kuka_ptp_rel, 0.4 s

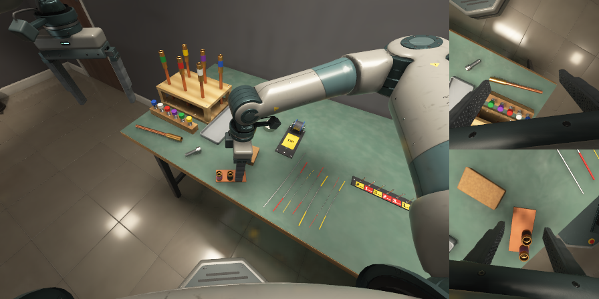R joints 94 26 -104 124 -94 78 -169, 461 -69 63, 0 0 -100, -100 5 0, 72. L joints 110 50 -94 103 -75 99 -127, 581 304 272, 0 0 -100, 0 100 0, 128. Torso joints 640. Camera 131 -3 579, 62 -4 -78, -6 -100 0

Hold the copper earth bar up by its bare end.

R: PTP_REL {A1 -1.23, A2 -0.12, A3 -0.77, A4 -0.45, A5 -1.51, A6 -0.47, A7 -0.03}
R: GRIP(68.9)
